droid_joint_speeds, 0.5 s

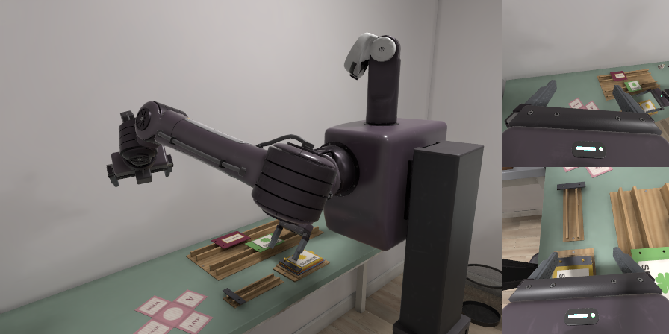R joints 58 46 -83 113 -47 -5 -127, 381 14 65, 0 65 -76, 100 1 0, 106. L joints 70 132 -55 120 -38 37 -82, 400 471 420, 78 -29 -56, -30 -95 8, 110. Torso joints 791. Base. Camera -410 780 648, 76 -61 -25, -63 -77 -3

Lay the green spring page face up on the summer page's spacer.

[0.21, -0.36, 0.04, -0.79, -0.14, 0.38, -0.21, 0.04, 0.01, 0.01, 0.00, 0.01, 0.00, 0.00, 0.00, 0.00, 0.000, 0.000, 0.000, 0.000]
